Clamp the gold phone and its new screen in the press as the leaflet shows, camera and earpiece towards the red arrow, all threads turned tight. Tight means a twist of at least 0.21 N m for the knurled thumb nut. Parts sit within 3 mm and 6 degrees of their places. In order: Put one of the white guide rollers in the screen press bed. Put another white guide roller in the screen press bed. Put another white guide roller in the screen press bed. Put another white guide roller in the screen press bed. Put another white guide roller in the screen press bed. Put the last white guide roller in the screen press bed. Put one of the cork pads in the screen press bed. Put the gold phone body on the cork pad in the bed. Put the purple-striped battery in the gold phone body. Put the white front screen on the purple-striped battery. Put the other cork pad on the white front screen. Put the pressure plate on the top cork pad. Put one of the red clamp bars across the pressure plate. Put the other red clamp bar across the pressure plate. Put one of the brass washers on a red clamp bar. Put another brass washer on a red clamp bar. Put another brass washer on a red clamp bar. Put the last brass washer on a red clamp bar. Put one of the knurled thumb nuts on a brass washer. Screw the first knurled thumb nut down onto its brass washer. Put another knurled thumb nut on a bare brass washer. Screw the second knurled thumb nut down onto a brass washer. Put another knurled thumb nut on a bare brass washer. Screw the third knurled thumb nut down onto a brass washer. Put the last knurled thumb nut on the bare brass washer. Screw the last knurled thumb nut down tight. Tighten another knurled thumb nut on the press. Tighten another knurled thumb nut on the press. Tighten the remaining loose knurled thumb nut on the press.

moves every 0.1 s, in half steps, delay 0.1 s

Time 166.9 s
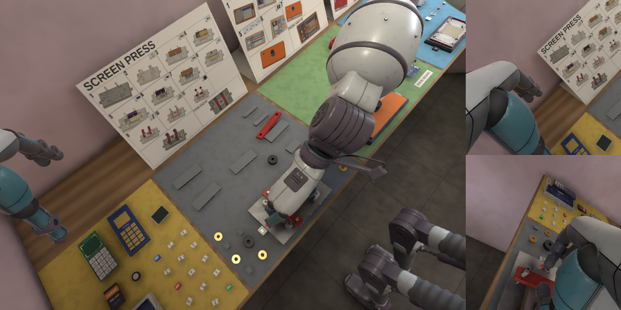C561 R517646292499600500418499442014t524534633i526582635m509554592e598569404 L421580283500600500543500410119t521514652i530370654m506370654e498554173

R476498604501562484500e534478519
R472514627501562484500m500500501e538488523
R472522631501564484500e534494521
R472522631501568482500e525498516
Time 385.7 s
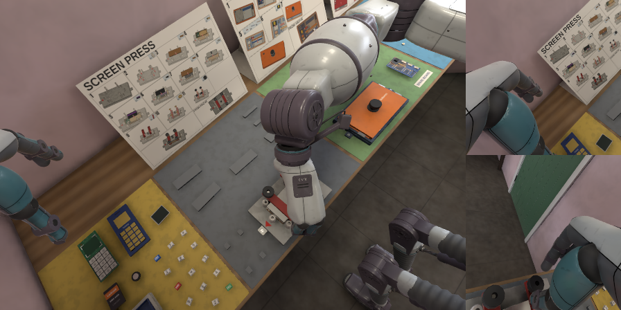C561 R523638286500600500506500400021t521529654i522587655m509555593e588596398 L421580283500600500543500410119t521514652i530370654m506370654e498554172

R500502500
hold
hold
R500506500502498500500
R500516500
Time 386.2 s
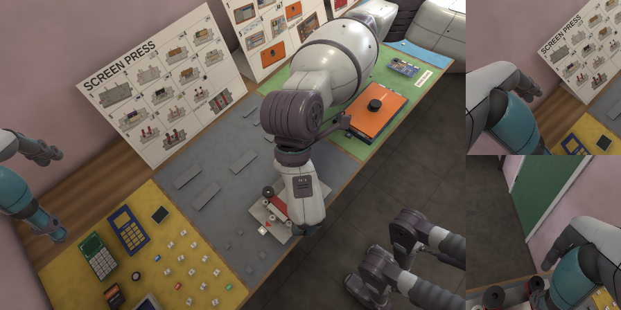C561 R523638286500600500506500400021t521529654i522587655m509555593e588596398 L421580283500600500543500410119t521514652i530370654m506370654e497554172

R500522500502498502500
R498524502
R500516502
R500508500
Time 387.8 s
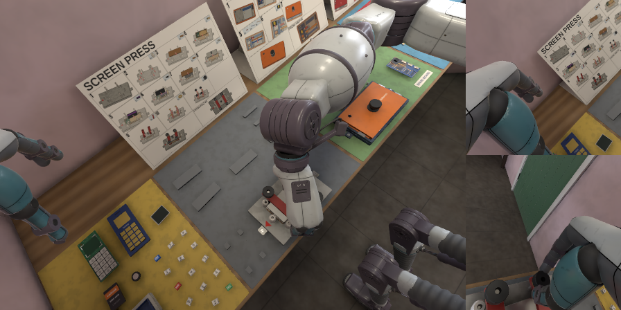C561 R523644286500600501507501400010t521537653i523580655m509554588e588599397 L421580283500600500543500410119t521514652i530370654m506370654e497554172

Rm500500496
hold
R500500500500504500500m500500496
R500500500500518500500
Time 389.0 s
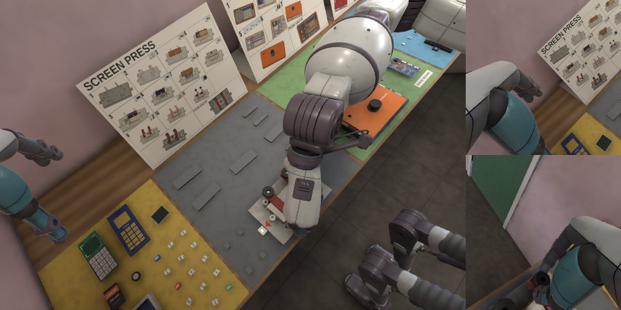C561 R523644286500600501471501404011t519537653i524580655m509556579e593592402 L421580283500600500543500410119t521514652i530370654m506370654e497554172

R500500500500524500500
R500500502500524500500
R500500502500524500500t508528490
R500498502500524500500e506476504
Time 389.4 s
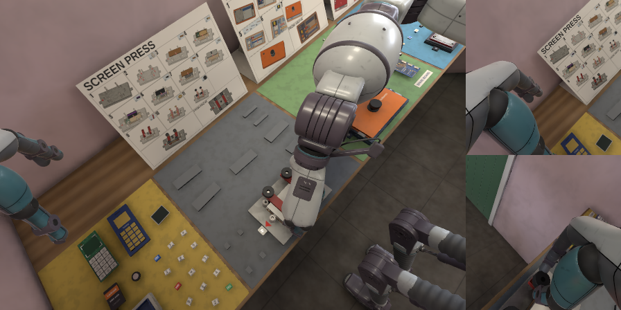C561 R523644286501600501454501411011t520537653i524580655m509556579e595588404 L421580283500600500543500410119t521514652i530370654m506370654e497554172

R500500500500524500500
R500500500500524502500
R500498500500524502500
R500500500500524500500
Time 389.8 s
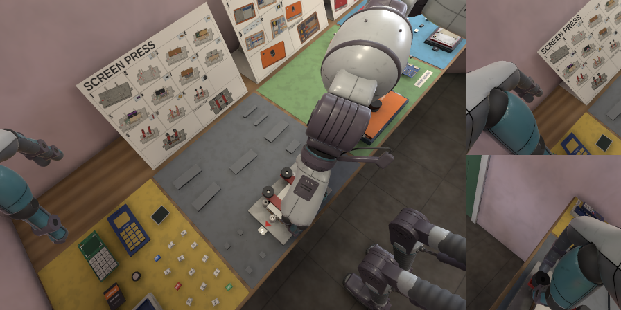C561 R523644286500600501438501422011t521537653i524580655m509556579e596583405 L421580283500600500543500410119t521514652i530370654m506370654e497554173

R500500500500524500500e502480500
R500500500502524500500
R500500500502524500500
R500498500500524500500
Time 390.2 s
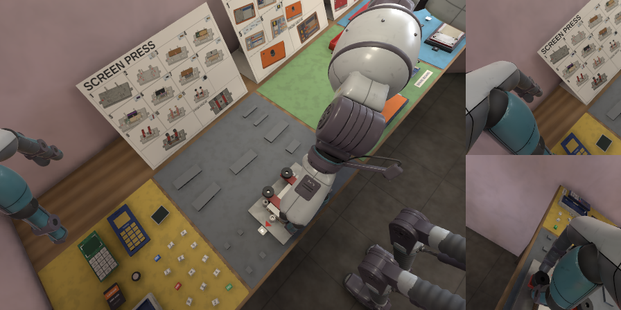C561 R523644286501600501425501434011t521537653i524580655m509556579e596580404 L421580283500600500543500410119t521514652i530370654m506370654e498554172

R500498500500524500500
R500500502500524500500
R500500500502524500500
R500498500502524500500
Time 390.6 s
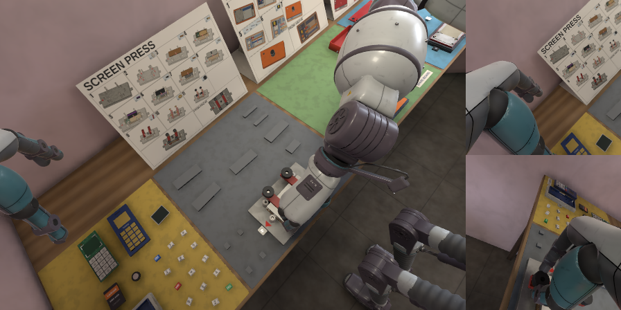C561 R523644286501600500416501446011t522537653i524580655m509556579e596580404 L421580283500600500543500410119t521514652i530370654m506370654e497554172

R500498500500524500500
R500500502500526500500e491492493
R500500502502526500500
R500498500502524500500
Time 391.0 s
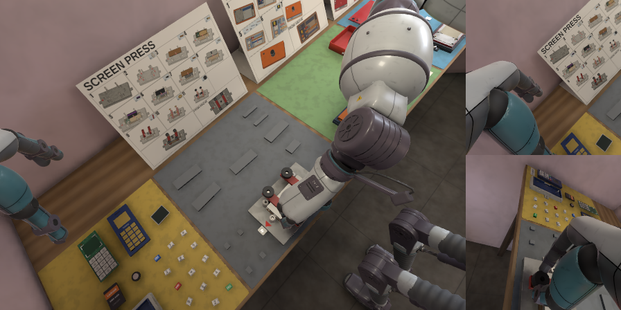C561 R523644287501600500408501462011t522537653i524580655m509556579e594580403 L421580283500600500543500410119t521514652i530370654m506370654e497554172

R500498500502524500500
R500500502500524500500
R500500500500524500500
R500498500502524500500
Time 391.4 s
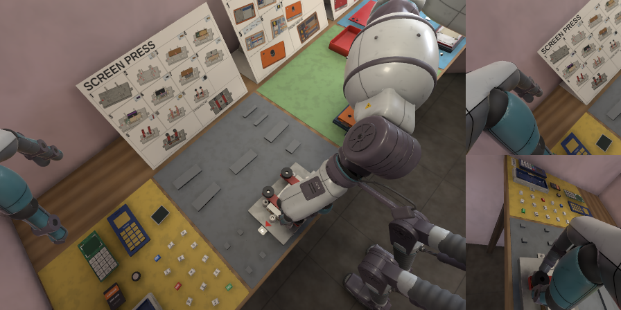C561 R523644287501600500402501478011t522537653i524580655m509556579e592579401 L421580283500600500543500410119t521514652i530370654m506370654e497554173

R500500500502524500500e483486483
R498500500502524500500
R498498502502524500500
R498498502502524500500
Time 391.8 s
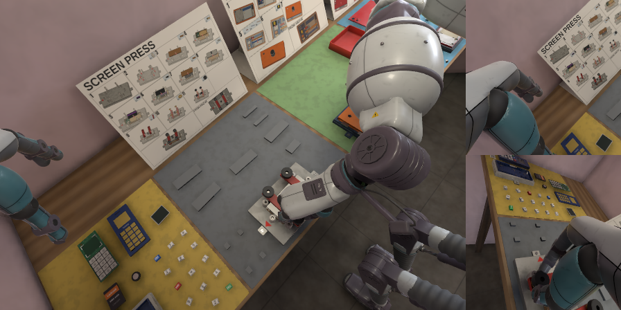C561 R523644286501600500400501495011t522537653i524580655m509556579e588578398 L421580283500600500543500410119t521514652i530370654m506370654e497554173

R500500502500524500500
R500500502500524500500
R498498502502524500500
R498498502502526500500
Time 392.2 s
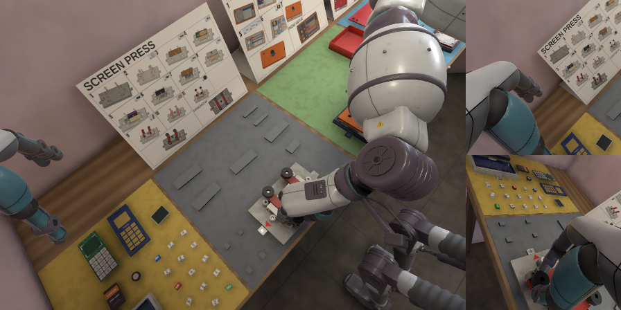C561 R523644287501600500401501512011t522537653i524579655m509556579e585578394 L421580283500600500543500410119t521514652i530370654m506370654e497554173

R498500502502526500500e480488478
R500500502502524500500
R500498502502524500500
R498500502500524498500
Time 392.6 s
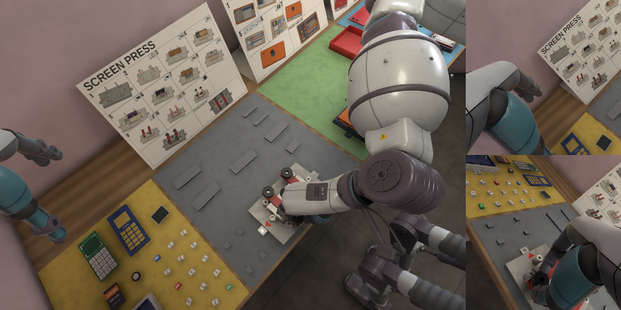C561 R523644287501600500404501529011t522537653i524579655m509556579e581577390 L421580283500600500543500410119t521514652i530370654m506370654e498554172

R498500502500524498500
R500498502502526500500t506529490i503474491
R500498502502526500500
R498500502502524500500e482494477
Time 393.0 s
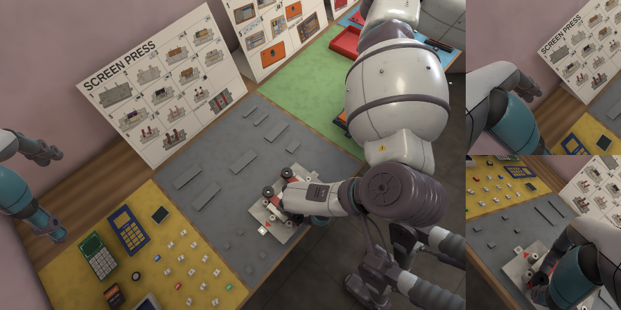C561 R523644286501600500411501546011t523536653i523579655m509556579e577577386 L421580283500600500543500410119t521514652i530370654m506370654e497554172

R498500502500524500500
R500498502502524500500
R500500502502524498500
R498500502502524498500
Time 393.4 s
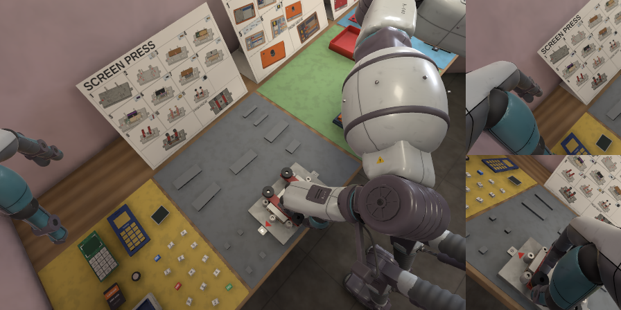C561 R523644286501600500420501560011t523536653i523579655m509556578e574577382 L421580283500600500543500410119t521514652i530370654m506370654e497554173

R498498502500526500500
R500500502500526500500e486496481
R500500502502522500500e488478481
R498498502502514498500
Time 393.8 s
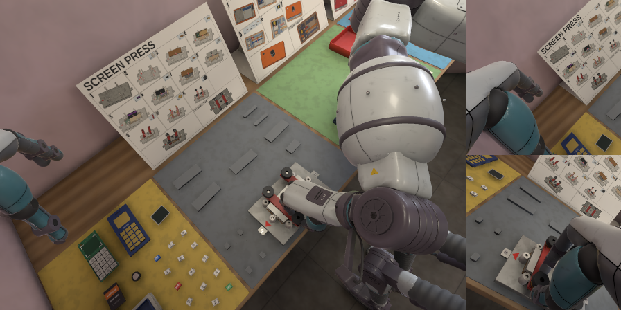C561 R523644286501600499433501574011t523536653i523579655m509556578e570577376 L421580283500600500543500410119t521514652i530370654m506370654e498554172

Re498488494
R500500504
hold
hold
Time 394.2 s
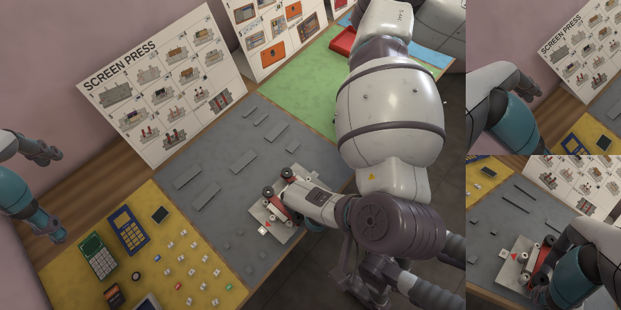C561 R523644286501600500435501576012t523536653i523578655m509556578e570576376 L421580283500600500543500410119t521514652i530370654m506370654e497554172

R500500500500500500500
hold
hold
hold
R500500500500500500500
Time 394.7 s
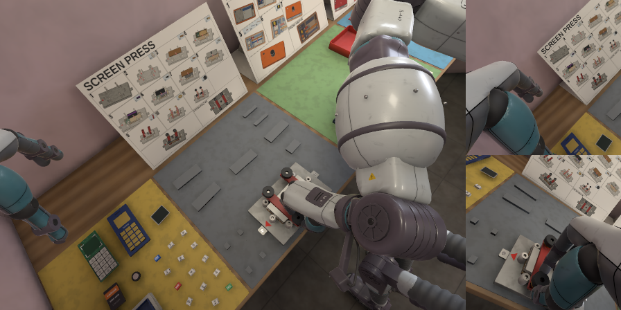C561 R523644286501600500434501576011t522536653i523579655m509556578e570576376 L421580283500600500543500410119t521514652i530370654m506370654e497554173

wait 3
Rt505527491i504477492
Rt502513497i501489497
Rt500499500i500500501
Ri500501500
hold
Rt501500500i500500499
Rt501499500i500501500
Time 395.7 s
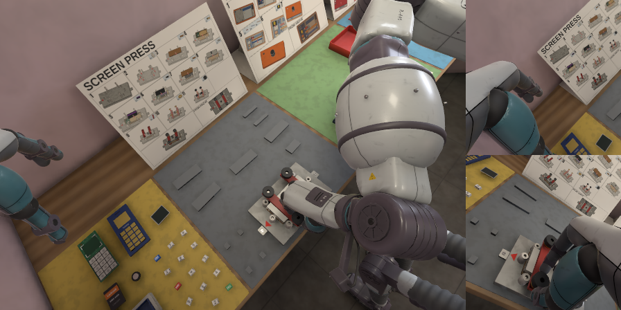C561 R523644286501600500434501576015t522534653i523581655m509556578e570576375 L421580283500600500543500410119t521514652i530370654m506370654e497554172

Rt500495500i499505500m500499502
Rt500493500i499508500m500499507
Rt499495500i499506500
Rt500498500i500502500m500500507
Rm500500507
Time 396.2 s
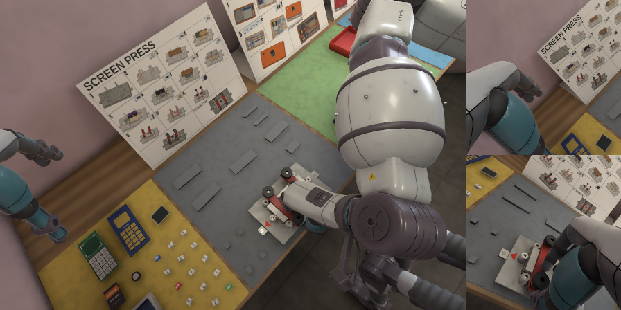C561 R523644286501600500435501576024t522528654i522588655m509555584e570576375 L421580283500600500543500410119t521514652i530370654m506370654e497554172

Rt500501500m500500503
R500500502500494500500m500500503
R498500502500482500500m500500502
R498498502500464500500
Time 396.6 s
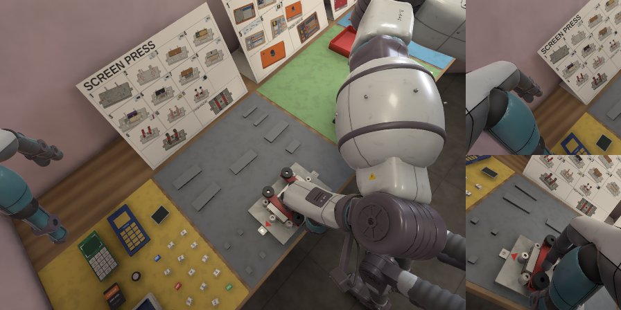C561 R523644286501600500433501575023t522528654i522588655m509555590e570575376 L421580283500600500543500410119t521514652i530370654m506370654e497554172

R500498502498446500500m500500502
R502500502498432500500e549490562
R502500500498422502500
R500498500498418502500e562504569
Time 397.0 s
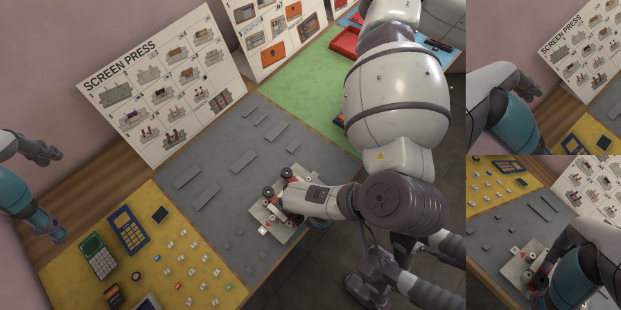C561 R523644287502600501408501540023t522528654i522588655m509555593e579574387 L421580283500600500543500410119t521514652i530370654m506370654e497554172

R500500500496418500500
R500500500496418500500e563516565
R500500500496418500500
R498498502496422500500e550510544
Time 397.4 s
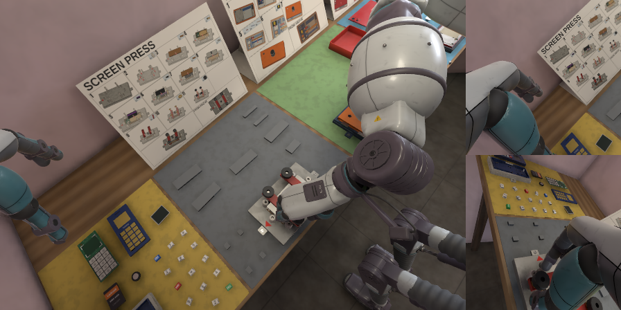C561 R523644286501600502401501489023t522528654i522588655m509555593e588575397 L421580283500600500543500410119t521514652i530370654m506370654e497554172

R498498500494430500500
R498498500494448500500
R498500500496468500500e513504511
R498500500498484500500
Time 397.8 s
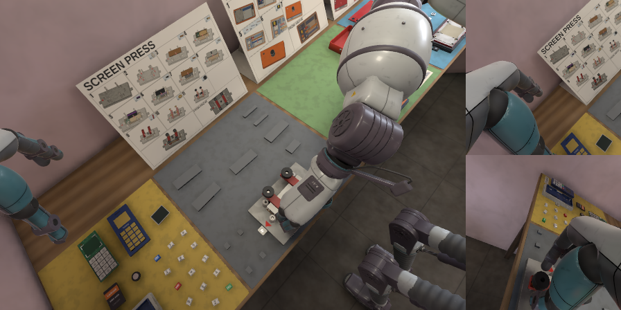C561 R523643286500600501418501443023t522528654i522588655m509555593e596577403 L421580283500600500543500410119t521514652i530370654m506370654e498554172

R500500500
hold
hold
R500502500500498498500
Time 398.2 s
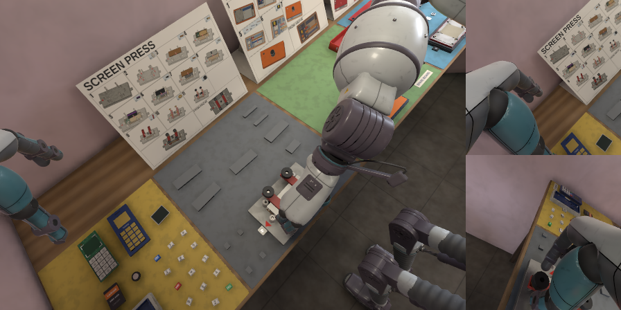C561 R523643286500600500422500438023t522528654i522588655m509555593e596576404 L421580283500600500543500410119t521514652i530370654m506370654e497554172

R500504498t499502500i500497500
R500504498t499506500i500494500
Rt500509500i501491500
Rt500511500i501490500
